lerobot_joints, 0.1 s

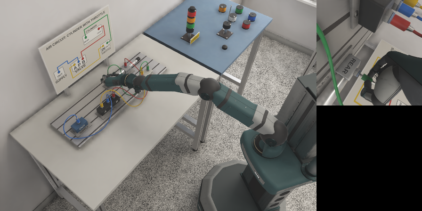R joints 43 62 54 -13 -81, 678 -619 943, 15 -95 -27, 99 16 -2, 1, tips 17 35 106, 18 56 108, 7 45 63. Torso joints 528. Base. Camera 748 518 2095, -18 -59 -79, -96 29 0
{"j1.pos": 43.0, "j2.pos": 61.8, "j3.pos": 54.1, "j4.pos": -12.7, "j5.pos": -81.3, "grip.pos": 1, "thumb_x.pos": 17.5, "thumb_y.pos": 34.7, "thumb_z.pos": 105.8, "index_x.pos": 18.5, "index_y.pos": 56.4, "index_z.pos": 108.1, "middle_x.pos": 6.8, "middle_y.pos": 44.6, "middle_z.pos": 63.0, "t1.pos": 528.1, "forward.pos": 0.0, "left.pos": 0.0, "turn_left.pos": 0.0}

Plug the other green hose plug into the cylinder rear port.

{"j1.pos": 43.0, "j2.pos": 62.6, "j3.pos": 54.3, "j4.pos": -14.4, "j5.pos": -79.9, "grip.pos": 0, "thumb_x.pos": 20.5, "thumb_y.pos": 55.2, "thumb_z.pos": 93.3, "index_x.pos": 23.5, "index_y.pos": 35.8, "index_z.pos": 93.4, "middle_x.pos": 6.8, "middle_y.pos": 44.6, "middle_z.pos": 62.9, "t1.pos": 527.9, "forward.pos": -0.1, "left.pos": 0.0, "turn_left.pos": 0.0}
